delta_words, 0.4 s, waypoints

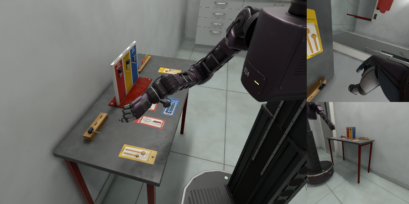R -115 495 544, -85 48 22, -25 0 -97, 23, tips 12 14 105, 13 64 105, 5 36 63, -8 33 55, -18 33 50. Base. Camera 1459, -1 62 78, 100 1 0

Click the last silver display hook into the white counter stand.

R right 11 down 15 tipnear 1 cw 3 tipright 4 close 1t500500500i500500500m500500500r500500500l500500500 B500500500
